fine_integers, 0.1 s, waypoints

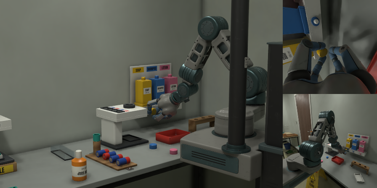R 605 -157 90, 81 -7 -58, -35 74 -58, 20, tips 0 -31 156, 9 0 157, 0 8 157, -31 0 156. Base. Camera -803 1274 528, 71 -68 -16, -69 -72 -1
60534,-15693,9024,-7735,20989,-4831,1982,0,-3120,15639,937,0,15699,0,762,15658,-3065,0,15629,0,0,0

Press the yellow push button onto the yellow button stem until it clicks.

61958,-15842,9052,-7741,21238,-4694,455,0,-1758,15121,-1609,0,13975,0,-1695,13933,-564,100,14430,8,0,-5
